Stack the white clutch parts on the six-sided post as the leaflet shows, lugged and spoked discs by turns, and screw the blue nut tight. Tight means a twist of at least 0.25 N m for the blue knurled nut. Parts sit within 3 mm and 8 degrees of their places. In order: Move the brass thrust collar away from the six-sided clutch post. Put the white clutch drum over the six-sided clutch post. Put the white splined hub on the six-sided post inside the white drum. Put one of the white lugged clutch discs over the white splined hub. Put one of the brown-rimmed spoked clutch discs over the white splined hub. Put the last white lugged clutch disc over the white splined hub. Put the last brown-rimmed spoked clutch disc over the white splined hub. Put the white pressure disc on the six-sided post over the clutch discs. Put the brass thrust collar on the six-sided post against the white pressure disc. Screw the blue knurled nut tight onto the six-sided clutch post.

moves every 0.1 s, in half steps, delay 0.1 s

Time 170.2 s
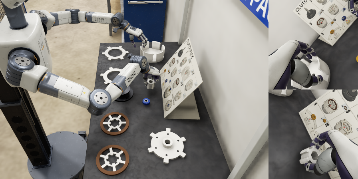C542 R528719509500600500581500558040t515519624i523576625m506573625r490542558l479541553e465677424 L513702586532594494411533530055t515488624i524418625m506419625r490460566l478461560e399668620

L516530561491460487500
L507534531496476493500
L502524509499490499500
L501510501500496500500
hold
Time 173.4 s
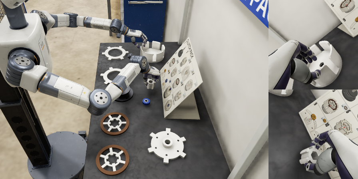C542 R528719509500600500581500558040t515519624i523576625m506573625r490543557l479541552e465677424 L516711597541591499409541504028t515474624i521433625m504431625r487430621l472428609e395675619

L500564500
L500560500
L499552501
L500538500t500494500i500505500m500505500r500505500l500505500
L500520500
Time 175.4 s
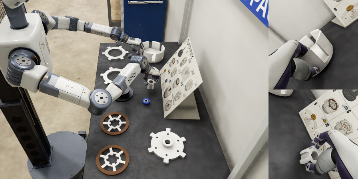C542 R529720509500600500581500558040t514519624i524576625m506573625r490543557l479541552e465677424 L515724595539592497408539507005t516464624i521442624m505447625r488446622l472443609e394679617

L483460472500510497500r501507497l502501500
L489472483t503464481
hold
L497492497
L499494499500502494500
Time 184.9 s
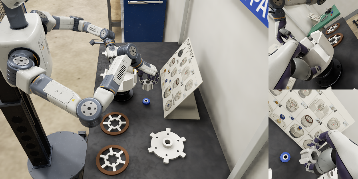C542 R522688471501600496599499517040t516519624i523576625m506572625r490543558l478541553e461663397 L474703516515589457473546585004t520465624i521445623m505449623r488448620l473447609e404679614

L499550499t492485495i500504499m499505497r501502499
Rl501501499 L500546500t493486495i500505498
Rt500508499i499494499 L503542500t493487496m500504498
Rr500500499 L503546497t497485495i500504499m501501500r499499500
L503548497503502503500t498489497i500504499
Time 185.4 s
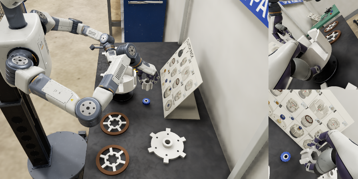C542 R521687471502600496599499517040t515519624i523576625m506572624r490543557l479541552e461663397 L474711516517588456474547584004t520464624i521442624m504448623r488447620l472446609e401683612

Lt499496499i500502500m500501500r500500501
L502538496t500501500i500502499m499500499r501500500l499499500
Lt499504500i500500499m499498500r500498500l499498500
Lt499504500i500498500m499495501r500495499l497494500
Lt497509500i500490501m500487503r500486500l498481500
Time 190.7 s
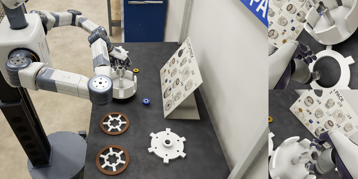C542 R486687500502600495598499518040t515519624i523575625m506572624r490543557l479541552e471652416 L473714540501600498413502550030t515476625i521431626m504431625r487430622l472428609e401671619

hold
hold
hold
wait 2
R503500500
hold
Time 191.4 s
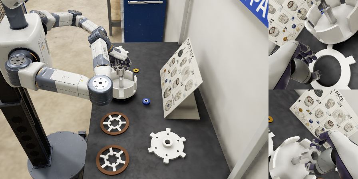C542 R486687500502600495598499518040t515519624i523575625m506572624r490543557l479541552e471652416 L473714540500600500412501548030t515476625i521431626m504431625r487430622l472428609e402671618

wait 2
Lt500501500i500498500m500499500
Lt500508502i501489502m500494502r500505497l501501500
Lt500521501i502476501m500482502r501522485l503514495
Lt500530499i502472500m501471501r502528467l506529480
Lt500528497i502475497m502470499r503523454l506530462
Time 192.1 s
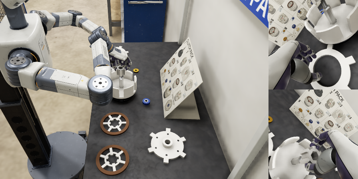C542 R486687500502600495598499518040t515519624i523575625m506572624r490543557l479541552e471652416 L473714540500600500412501548047t515484626i522420628m504424627r487438617l473432609e402671618

Li501485497m502480498r502509461l503518460
Lr501502481
Ll500499487
Lr500500498l500499495
R500506500 Lt500489501i500512501m500511500r500499497l500499497
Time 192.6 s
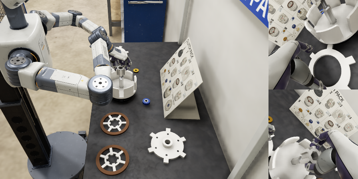C542 R486687500502600495598499518040t515519624i523575625m506572624r490543557l479541552e471652416 L473714540500600500412501548096t515512623i523395625m506394625r490461569l479462563e402671618

R500518500499502501500 L500502500m500512500
R501530499 L500504500t500487501i500512500m500511500
R500534500 Lt500495500i500502499
R500532500 L500504500t500499500i500499500m500501500
R500524500 Lt500493500i500503500m500504499r500500499l500500499
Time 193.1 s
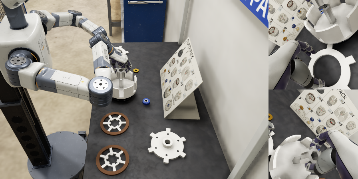C542 R486693500502600494598499517040t515519624i523575625m506572624r490543557l479541552e470654416 L473715540500600500412501548076t515498625i523409625m506407625r490460567l479461560e402671618

R500518500 L499518499t500498500i500502500m500503500
R500514500 L500540500t500493500i500504500m500503500
R500518500 L500560500t500502500i501500500m500500501
R500526500 L500566500i500499500
R500540500 L500558500i500499500
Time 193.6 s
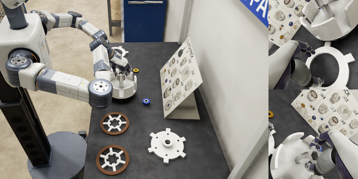C542 R486698500502600494598499517040t515519624i523575625m506572624r490543557l479541552e470657415 L473722540500600499412501548068t515494625i523411625m506410625r490460566l479461559e401674617

R500552500 L500542500l500500501
R501556499 L500526500t500512500i500488500m500488500
R501550499 L497512500t500514499i500486499m500486499
R501536499 Lt501513498i500489499
R500524500t501509499 L497502503t501516496i500490497m500486498
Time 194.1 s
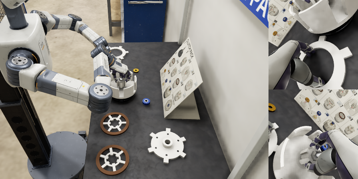C542 R486710500502600494598499517040t515519624i523575625m506572624r490543557l479541552e468662415 L473731540501600499412501548077t514497626i523405627m506406626r490460566l479461560e399678616

R500512500t501505500i500497500m500499500 Lt501520495i501489497m500485498
Rt499500500i500499500m500499500 L497504503t502523494i501488496m500484498
Rt500498500i500502500m500502500 Lt502526493i501487496m500482498
Rt500496500i500504500m500505500 L497504503t502529491i501486495m499481497
Rt500490500i500511500m500513500r500500502l500499502 L496504501t502532490i501486495m499480497
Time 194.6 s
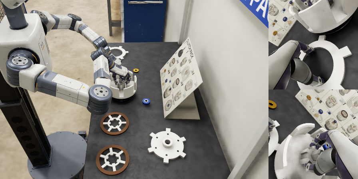C542 R486713500502600494598499517042t515517625i523576625m506572624r490543557l479541552e468664415 L473731540500600500412501548077t515495626i523402627m507403626r490460566l478461560e399678616

Rr500498503l500499504 L494504503t502534489i501485494m499479496
Ri500505500m500508501r500497504l500499503 Lt503536488i501484494m499477496
R500498500t500498500r500498504l501498503 L496504504t503537487i501483493m499476495
Rr500498503l501498503 L494504503t504539486i501484494m499475494
Rr500500502 Lt501541484i501485495m499473493
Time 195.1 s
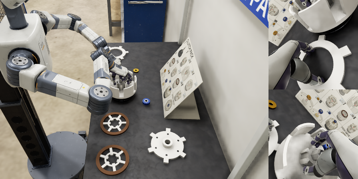C542 R486713500502600494598499517063t515508625i523586626m507585625r490540561l478540555e468664415 L472731540501600500412501548078t515494626i523401626m507403626r490460566l478461560e398678617

Rr500500502l500500502 L496504501t500543483i501487496m498472493
Rr500500502 L496504504t503545481i501488497m498471493
Rr500500502l500500501 L496502504t504547479i501489497m498469492
Rl500500501 L497500503i501491497m498468491
Rr500501501 L499496501t504547479i501490496m498466490
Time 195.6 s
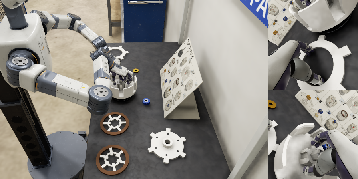C542 R486713500502600494598499517063t515508625i523586626m507585625r490539565l479539558e468664415 L471731541501600499412501548078t515495627i523401626m506403626r490460566l478461560e397677617

Rr500501501 L499492501t505546479i501489496m498465489
L500486500t505546479i501490497m498463488
R500500500 L501482499i501491498m498461488
L501480499i501492499m498459487
L500480500t505545480i501494499
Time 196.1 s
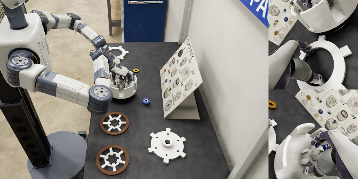C542 R486713500502600494598499517063t515508625i523586626m507585625r490540566l478539559e468664415 L471729541500600499412501548078t516496627i523402625m506404626r490460566l478461560e397676618

L500484500i501495499e506486503
Li501497499
Li501498500
Li501499500m497459486
hold
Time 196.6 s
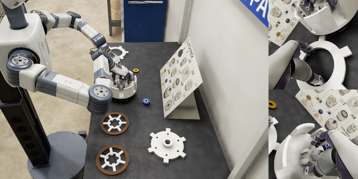C542 R486713500502600494598499517063t515508625i523586626m507585625r490540566l478539559e468664415 L471726541500600500412501548078t516496627i523403626m507404626r490460566l478461560e398674618

Li501498500m497459487
Li500498500
Li500497499
Lt506545480
Li500495499
hold
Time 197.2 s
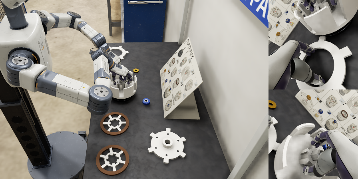C542 R486713500502600494598499517063t515508625i523586626m507585625r490540566l478539559e468664415 L471727541500600500412501548078t516497627i523404627m506405626r490460566l478461560e398674618

Lt506544480
Li500495498
Li500494498
Li500493498
Lt507544480
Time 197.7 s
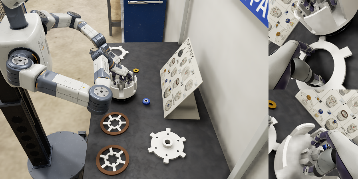C542 R486713500502600494598499517063t515508625i523586626m507585625r490540566l478539559e468664415 L471727541500600500412501548078t516498627i523404627m506406627r490460566l478461560e398674618

Li500493498
Lt506544480
Lt506543481i500492498
Li500494498
hold
Li500493498
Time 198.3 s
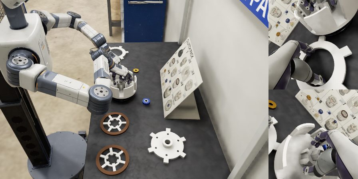C542 R486713500502600494598499517063t515508625i523586626m507585625r490540566l478539559e468664415 L471727541500600500412501548078t517497627i523403627m506405627r490460566l478461560e398674618

hold
Lt505543481i500494499
Lm498458486
Lt505543481i500496499
Li500495498m499458486
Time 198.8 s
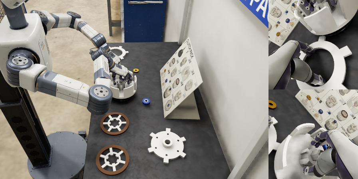C542 R486713500502600494598499517063t515508625i523586626m507585625r490540566l478539559e468664415 L471727541500600500412501548078t517497627i523403627m506405627r490460566l478461560e398674618

Lt504543481
Li500496499
Lt504543481i500498500
Lt504543481
Li500499500
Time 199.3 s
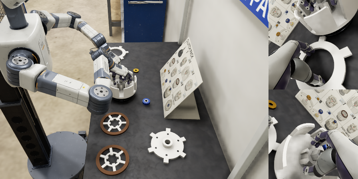C542 R486713500502600494598499517063t515508625i523586626m507585625r490540566l478539559e468664415 L471727541500600500412501548078t515497627i523404626m506405627r490460566l478461560e398674618

Li500499500
hold
hold
R500488500 L495498510
R500472500 L492494521t505542481
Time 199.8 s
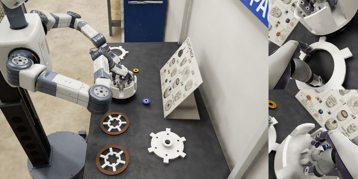C542 R486713500502600494598499517063t515508625i523586626m507585625r490540566l478539559e468664415 L471727541500600500412501548078t514498627i523404627m506406626r490460566l478461560e398674618

R500442500e506478500 L487482536
R499418499t500493500i500507500m500507500 L486466543
R498414486500498500500t500490500i500510500m500510500 L489440535500502500500
R494428467501494501500 L494420520500506500500i500497500
R490454427501490501500 L500404503500510500500
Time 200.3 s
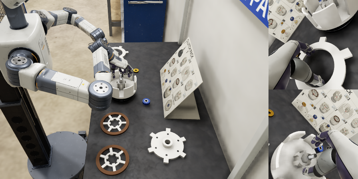C542 R486698499502600494598499518074t515502625i523592626m507591626r490540566l478539559e469657414 L468720549500600499412501548078t514498626i523405627m506406626r490460566l478461560e392668623

R487482395501484501500 L503400489500514500500i500496499
R485514375503480500500 L510404469499516501500i500495498
R484540373504478502500 L515412451499518501500i500494498
R485556381503476503500 L522428436499520501500i501491497
R487564386503476503500 L527440426499520501500t506541482i501489497
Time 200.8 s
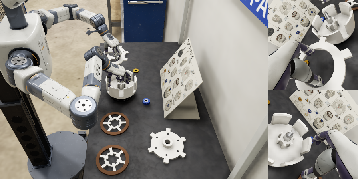C542 R483696474502600497595499532083t515498625i523595626m507595625r490540566l478539559e456654384 L470696545500600499419501558078t514498626i523405627m506406626r490460566l478461560e398661623

R487572392503478503500 L530456418499520501500i501488496e589492455
R487578398504480502500 L532468411499520501500i501486495
R489582409503482500500 L532480405499518499500t505541482i501486495
R493580428503486500500 L532490402497516500500t504542482i502485494
R496564457501490501500 L533500404497514500500t504542482i502483494
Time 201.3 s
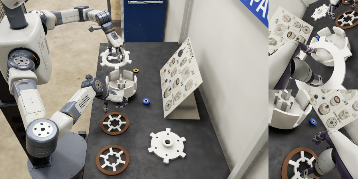C542 R479716446501600499586500550083t515498625i523595626m507595625r490540566l478539559e424653358 L478686521500600497431502573078t515496627i523403627m506404626r490460566l478461560e424661607

R498544480 L533510409500510500500t503542482i502482493
R499522496500498500500 L527522423500506500500i502482493m498460487
L521534440i502482492
L511546465i502482492
L505552485t503545482i502482492
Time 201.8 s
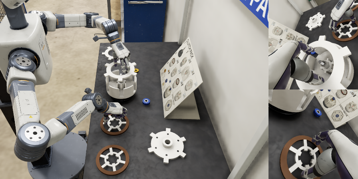C542 R479724442500600500585500553083t515498625i523595626m507595625r490540566l478539559e422653357 L484690502498600497436501577078t515493627i523400626m507401626r490460566l478461560e435663594

L500544497499500499500i502481492m497463487
L500528500i502481491
R500500500 L500512500i502481491
Li502481491
Li502481491
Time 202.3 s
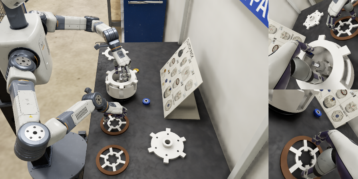C542 R479724442500600500585500553083t515498625i523595626m507595625r490540566l478539559e422653357 L485699500499600497436502577078t515491627i523398625m506399626r490460566l478461560e434669593

hold
Li503480490
R500502500 L499500501t502548481
R500514497 L496500504500500503500m497465487
R499524496 L495502507500498506500
R499530496 L497504506i503479490
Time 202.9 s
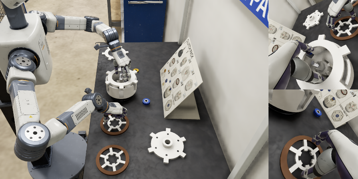C542 R479725442500600500585500553083t515498625i523595626m507595625r490540566l478539559e422654357 L485699500498600497436502577078t515490628i523397625m506399626r490460566l478461560e434669593

R499526499 L499508501
R500520500 L500512500t504548481i503479489
R500514500t500504500i500495500m500494500 L500514500
Rt500510500i500489500m500489500 L500516500i503479489m496465487
R500504500t500510500 L500520500t504549481
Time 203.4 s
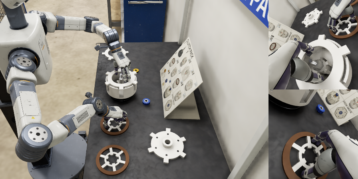C542 R479731441500600500585500553081t515498625i523595626m507594626r490540566l478539559e423656357 L484702501496600497436500577078t515490628i523397625m506398626r490460566l478461560e433670593

Rt500507500i500496500m500495500 L500528500e496506501
Rt500503500i500499500m500499499 L500536500
Rt501512500i500496500m500494499r500500498l500501498 L499540499i504480489
Rt501521499i499491500m500490498r500500497l501501497 L499540499500500500500
R500494500t501523499i499490500m499489499 L501532499t504550480
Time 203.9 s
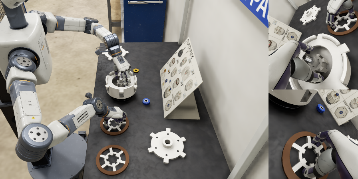C542 R479732441500600500585500553070t515503625i524588625m507588625r490540566l478539559e423656358 L484709501496600497436500577078t516489628i523396625m506398626r490460566l478461560e432673593

R500486500t501524498i499488499m499487498r500500497l501501498 L500524497t501529492i502494497m499488497
R501472504t501524498i499487499m500486498r500500497l500500498 L502512496t500512496i501509500m500506500
R501462507l500500498 L502506496t499508497i500510500m500510500
R500462508m500487498r500500497l500500498 L502502496t500505497i500509500m500504500
R500472508 L502502496t500504499i500503500m500504500
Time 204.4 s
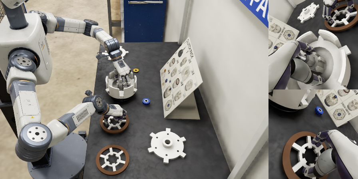C542 R479727442500600500585500553067t515504624i523587625m506587625r490540561l479540555e423655357 L485715500496600496436500577076t515494626i524404626m506403626r490460566l478461560e431675592

R500484506i500489500r500501497l500501498 L503502494t500499500i500502500l500500499
L504504496t500489500i500506500m500507499r500499498l500500498
L503502497t500498500i499500500m500501500r499500500l501500500
Rr499501498l500501498 Lt500490500i500505501m500506500r500500499l501500499
Lt500505499i500499499m500499500r500500502l500500501
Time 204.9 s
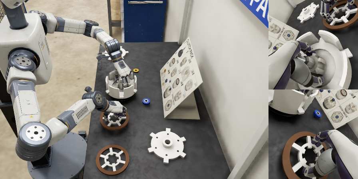C542 R479723443500600500585500553067t515505624i524587625m506587625r490541558l478541552e423654357 L485716499496600497436500577066t515491625i524411626m506410625r490459565l479461559e432676591

L500500500i500500499r500500501
Rr500502499 L500498500
L500490500t500503500
R500498500 L500474500
R500484506 L500444500
